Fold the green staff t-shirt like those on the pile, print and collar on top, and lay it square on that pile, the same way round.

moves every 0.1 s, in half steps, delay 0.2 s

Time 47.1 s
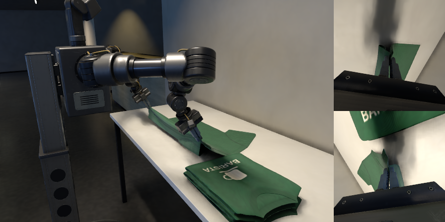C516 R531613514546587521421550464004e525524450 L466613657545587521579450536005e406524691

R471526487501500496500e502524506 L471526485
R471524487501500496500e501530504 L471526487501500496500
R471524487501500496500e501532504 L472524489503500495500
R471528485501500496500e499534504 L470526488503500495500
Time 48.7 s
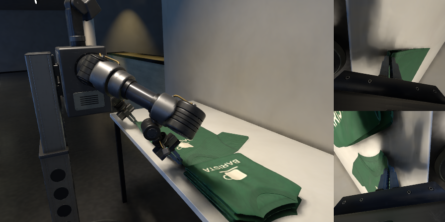C516 R508633504555580525427560467004e510567439 L444633645554581524574441533005e367561686

R490512494501500498500e509502516 L490510503
R492508494e505500509 L494506500503500497500
L498502499
hold
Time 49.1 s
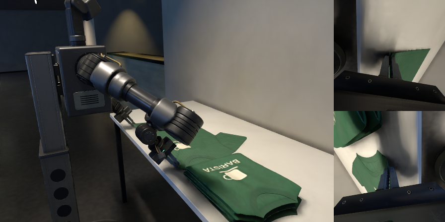C516 R505636503556579526428562468004e511569443 L441636645556579525572439532005e361570681

hold
hold
hold
hold
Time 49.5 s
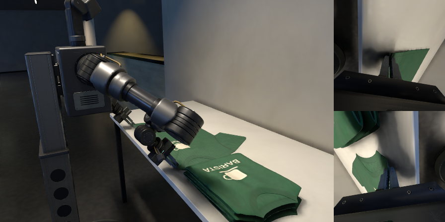C516 R505636503556579526428562468004e511569443 L440636645556579526572438532005e361571680

R504494501500500500514 L505496503498500501513
R509490504498500501528e509480495 L511492503498498501527
R514488504e508476492 L514488506498498499500
R511490503e504482491 L509490504
R507494502e500492494 L505492505500500500500
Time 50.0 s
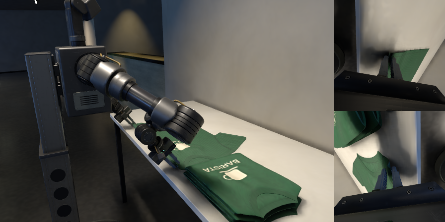C516 R506635503556579525428562467029e512566442 L442635645556579525572439533022e363568683

Re499496498
R499496496 L496496501499502502500
R499492490499500502500 L494494502497502503500
R500490484496500507500e491486469 L498490501495502505500
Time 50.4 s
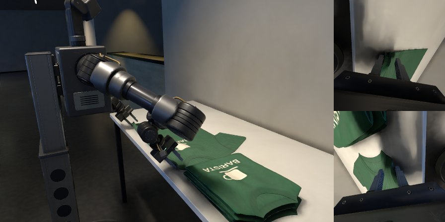C516 R508634504556579525428561467032e512564441 L443634646556579525572439533032e365564685

R501490481495500512500e483488461 L488490508494500510500
R502488477496500514500e484480459 L479488521496498514500
R503486474496500514500e492462463 L474488526494498516500
R507482473494500514500e502448470 L477484529492500517500e535440515
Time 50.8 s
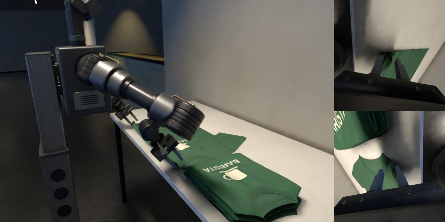C516 R508632500551583523425556466032e510561434 L442632647552582522575443534032e371550691

R509476473492500517500e509438479 L480480531493500519500
R507472479492500517500e519432493 L484476525493500519500
R506470490494500516500e532416516 L494472514492500517500
R504472499494500514503e547396541 L500472506494500516503
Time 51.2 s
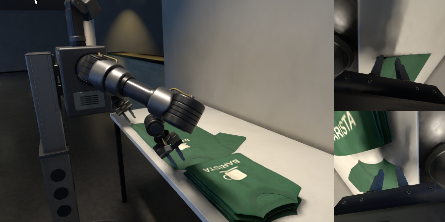C516 R509628495542589519419546463032e511549429 L437628653543588518580453537032e377539693

R509476502495500512500e539404543 L505476505496500514500
R512480507496500507507e521438529 L514482504497500511507
R518484514494500508500e515466525 L524486504496500509500
R525480524494500510506e516466529 L538480502494500510506
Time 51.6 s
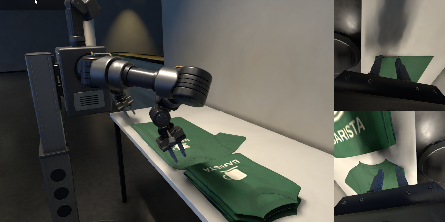C516 R511622495533593515415536461039e518532436 L438623655533593514585464539039e384533694

R533482528494500514500 L542480503494500514500
R536476531494500514506 L547476505494500514506
R536474533494500514500 L547474505494500514500
R534474532494500514506 L547474505494500514506
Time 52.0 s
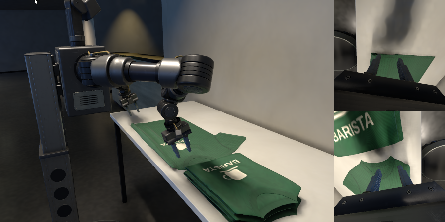C516 R516619499526596512413528460051e521525442 L445619655526596511587472540050e395527693

R536472531494500514500 L545474506494500514500
R536474531494500514505 L547474505494500514505
R536474533494500514500 L547474505494500516500
R535476534494500514506 L549476505494500514505
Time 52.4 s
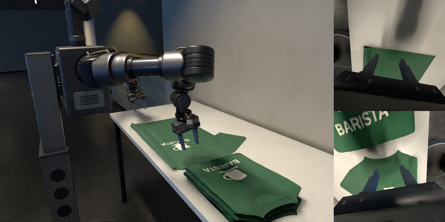C516 R524612507514599506410516459062e524519448 L456613657514599506590484541062e405522691

R534474532494502514500 L547476505494500514500
R533476528494500514500 L545476506494500514503e550470480
R527480523495500512500 L535480505495500512500e544470479
R520484519498500507500 L528484503498500507500e529476486
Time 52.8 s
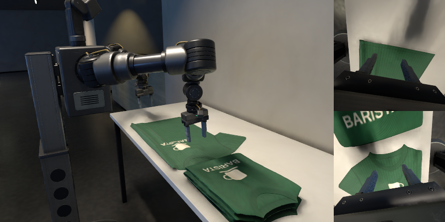C516 R530608513505600502409505459068e526515457 L465608658505600501591495542070e415517687

R512490511499500502500 L515492500
R504496505498500501503 L506494500500500500500
hold
R498500499500500500500
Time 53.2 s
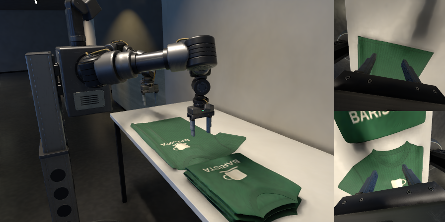C516 R534605516500600500409500459068e527513461 L470605658500600500591500542070e420514685

hold
hold
R500500500
hold
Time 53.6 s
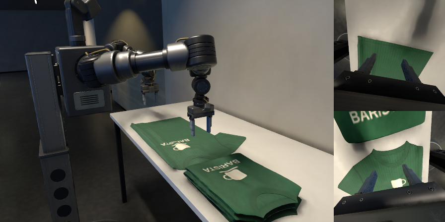C516 R534605516500600500409500459071e527513461 L470605658500600500591500542070e420514685

hold
hold
hold
R502502499
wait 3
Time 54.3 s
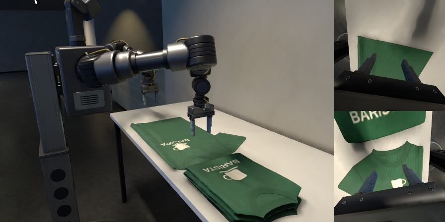C516 R534605516500600500409500459071e527513461 L470605658500600500591500542070e420514685

B502500500
B511500500
B526500500
B539500500
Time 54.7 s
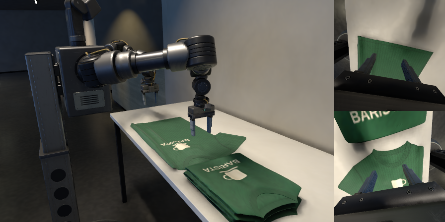C516 R536605517501600500409501459071e528513461 L472605659501600500591499542070e421514686

L510506506499500502500 B545500501
L507506504 B539500501
B525500501
hold
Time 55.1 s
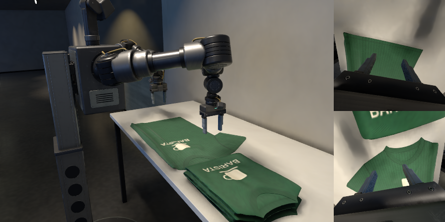C516 R555607525499600499409499459071e544513468 L490606667499600499591501542070e437514693

hold
hold
hold
hold
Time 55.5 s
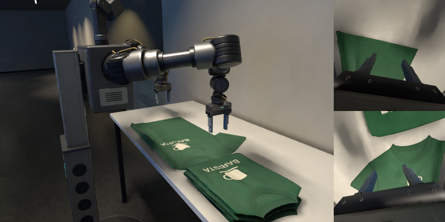C516 R553605525500600500409500459071e546513469 L488605667500600499591500542070e438514694

hold
hold
hold
hold
